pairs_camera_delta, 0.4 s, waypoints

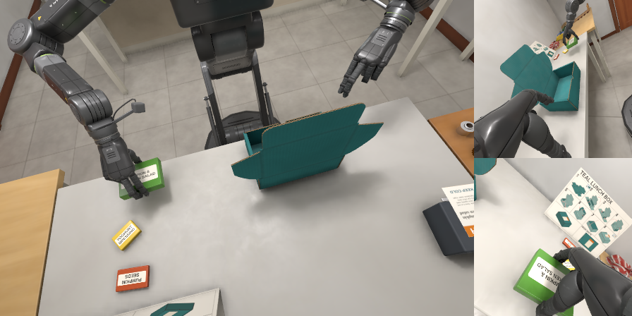R -273 55 682, 13 48 87, 28 82 -49, 88, tips 15 -4 125, 24 99 126, 6 98 125, -10 41 57, -22 42 51. L 324 -212 664, 0 60 80, 69 -58 43, 96, tips 15 13 123, 23 -102 126, 6 -106 126, -10 -40 66, -21 -39 60. Base. Camera 1467, -12 -47 -87

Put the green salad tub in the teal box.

R: position x=+97 y=-28 z=-13 rotation rx=+0.1 ry=-0.2 rz=-0.5 grip=-15 thumb thumb_x=+0 thumb_y=+11 thumb_z=+2 index index_x=+0 index_y=-4 index_z=+1 middle middle_x=+0 middle_y=-7 middle_z=+0 ring ring_x=+0 ring_y=+2 ring_z=-1 little little_x=+0 little_y=+0 little_z=+0 | L: position x=+0 y=+0 z=+0 thumb thumb_x=+0 thumb_y=+0 thumb_z=+1 index index_x=+0 index_y=-4 index_z=-2 middle middle_x=+0 middle_y=+0 middle_z=+0 ring ring_x=+0 ring_y=+0 ring_z=+1 little little_x=+0 little_y=+0 little_z=+1
